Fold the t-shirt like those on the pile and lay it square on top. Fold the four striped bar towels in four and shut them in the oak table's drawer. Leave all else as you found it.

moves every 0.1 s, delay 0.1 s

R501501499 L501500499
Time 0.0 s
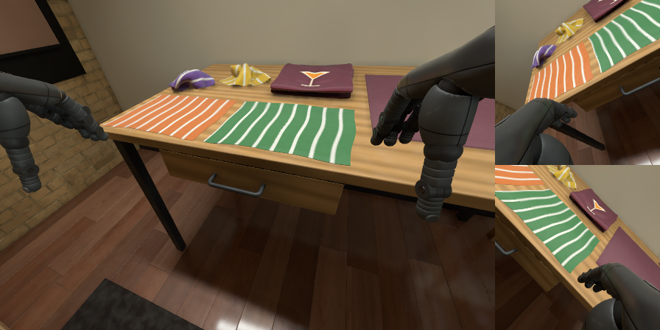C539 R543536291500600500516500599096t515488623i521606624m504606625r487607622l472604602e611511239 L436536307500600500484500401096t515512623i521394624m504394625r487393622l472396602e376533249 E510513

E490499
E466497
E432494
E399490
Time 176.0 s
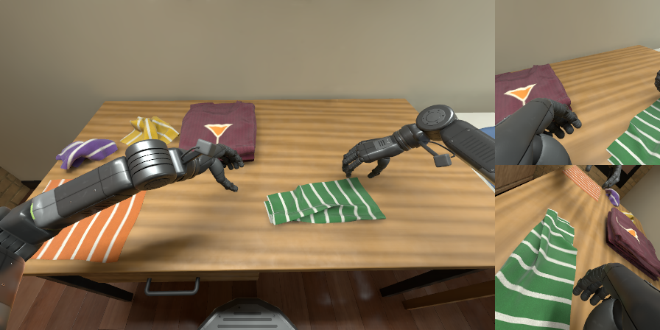C550 R592624346499600500400499505053t515513625i521580625m504581625r487581622l472583610e626568268 L495600328561579494488502401060t515490625i521416626m504416625r487416622l472413609e392585272 E500546

R497509503500489499500 L477494503497498486500
R498509501501491499500 L477495503498498486500
R499510499501493500500 L478495502499497485500
R499510497500494500500 L479495502499497485500
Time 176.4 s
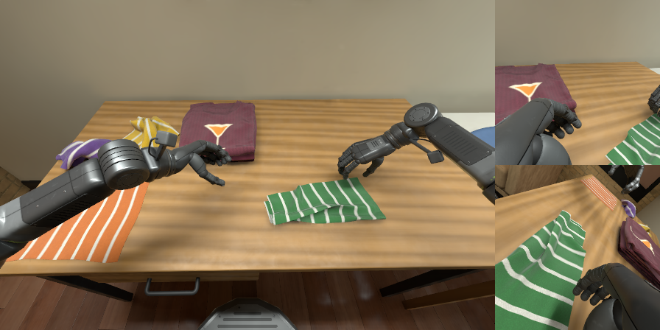C550 R591627348500600500400500491053t515513625i521580625m504581625r487581622l472583610e622570273 L486597330575566494491500400060t515490625i521416626m504416625r487416622l472413609e383583261 E500546

R499511497500495500500 L480496501499496484500
R499511497500496499500 L481496502499496483500
R500511497500497500500 L483497501499495484500
R499509497500498500500 L485497500500496486500
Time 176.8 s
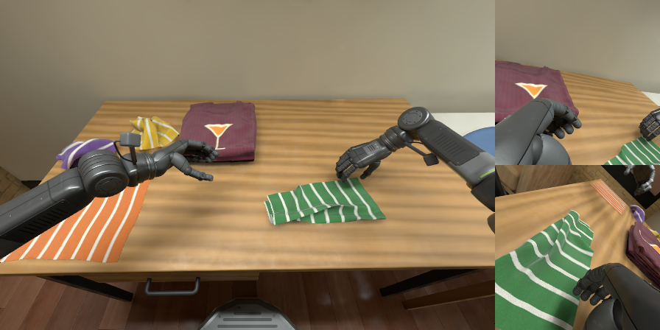C550 R591631348500600499401500485053t515513625i521580625m504581625r487581622l472583610e620572275 L479595332588548497497500400060t515490625i521416626m504416625r487416622l472413609e378581251 E500546

R499507498 L489498499500497489500
R499505498 L493499499500497492500
R500503497 L497500498
R500502497
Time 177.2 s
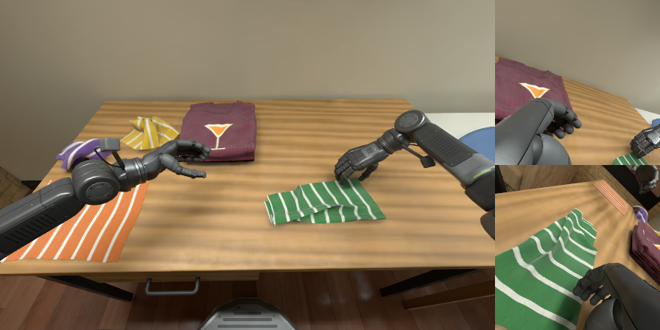C550 R591633348500600499401500484053t515513625i521580625m504581625r487581622l472583610e619573276 L476593333593537500500500400060t515490625i521416626m504416625r487416622l472413609e376580247 E500546

hold
hold
R499500497
R499503497501500500500
R499508497501499500500
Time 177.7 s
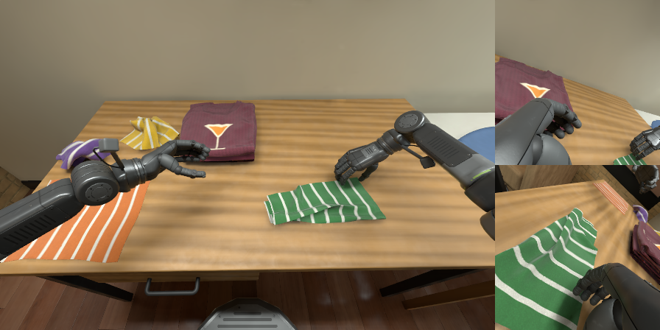C550 R591634348500600500401500484053t515513625i521580625m504581625r487581622l472583610e619573276 L476593332593537500500500400060t515490625i521416626m504416625r487416622l472413609e376580247 E500546

R499511497
R498511498
R499509498
hold
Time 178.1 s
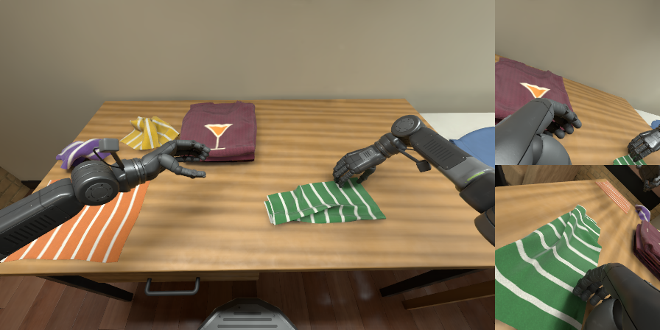C550 R591637348500600500401500483053t516512625i521580625m504580625r487581622l472583610e618575277 L476593333593537500500500400060t515490625i521416626m504416625r487416622l472413609e376580247 E500546

Rt499501500
Rt499502500
hold
Rt499503500i500497500m500497500r500497500l500499500
R498504497t499505500i500495500m500495500r500495500l500497500
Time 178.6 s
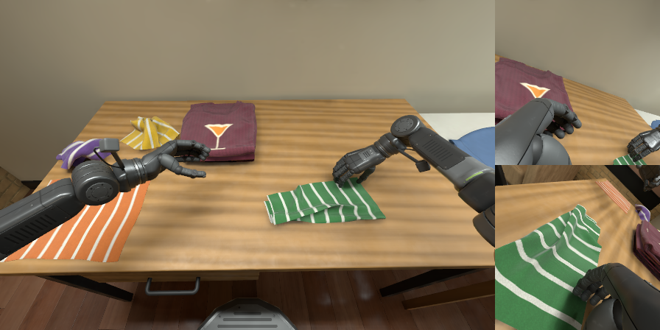C550 R591637349500600500401500483053t516512625i521580625m504580625r487581622l472583610e618575277 L476593333593537500500500400060t515490625i521416626m504416625r487416622l472413609e376580248 E500546

R497504496r500495500
R497504496i500495500m500495500r500495500l500497500
R497504496t500505500i500495500m500495500r500495500l500497500
R497504496i500495500r500495500l500497500
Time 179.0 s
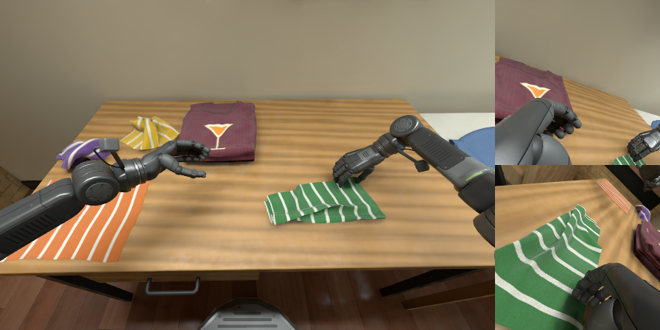C550 R590637348500600500401500483045t515514625i521575625m504574625r487574622l472579610e618575277 L476593333593537500500500400060t515490625i521416626m504416625r487416622l472413609e376580248 E500546

R497504496t500505500i500495500m500495500r500495500l500497500
R497504496t500506500i500495500m500496500r500495500l500497500e483501517
R496504496i500495500m500496500r500495500l500496500
R497504496t500506500i500495500m500495500r500495500
